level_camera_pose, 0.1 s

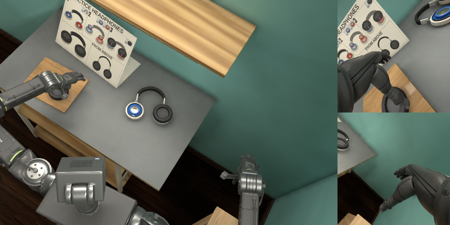R 392 1153 307, 0 100 0, 42 0 91, 81, tips 13 -10 103, 18 89 104, 3 90 105, -11 90 102, -24 88 86. L -284 1390 731, 0 100 0, -62 0 -79, 81, tips 13 23 96, 17 -102 97, 3 -102 98, -11 -102 95, -24 -99 77. Base. Camera 2341, 10 91 41, 99 -11 0
R598788327500600500542500591081t500500500i500500500m500500500r500500500l500500500 L429847433500600500438500421081t500500500i500500500m500500500r500500500l500500500 B500500500

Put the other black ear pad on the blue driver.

L414848436499600499454499411081t500500499m500501500r500501501
